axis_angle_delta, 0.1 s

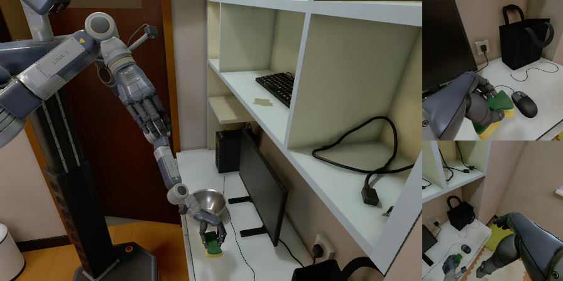R 567 -30 704, 17 32 -93, 85 -52 -2, 96, tips 15 -12 123, 21 106 124, 4 106 125, -13 107 122, -28 104 102. L 647 106 142, 39 -32 -87, -79 -60 -14, 32, tips 18 -18 125, 21 -65 126, 4 -65 126, -13 -64 122, -28 -61 110. Camera 994 -445 974, -48 72 -50, 83 55 0

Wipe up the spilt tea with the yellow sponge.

right position: 0.0 0.0 0.1; rotation: 0.22 -0.88 0.42 0.1
left position: -0.3 0.4 1.3; rotation: 0.00 0.06 1.00 1.0; gripper: 1.7; thumb: -0.4 -0.8 -0.1; index: 0.0 0.3 -0.1; middle: 0.0 0.3 -0.1; ring: 0.0 0.2 0.0; little: 0.1 0.0 0.0
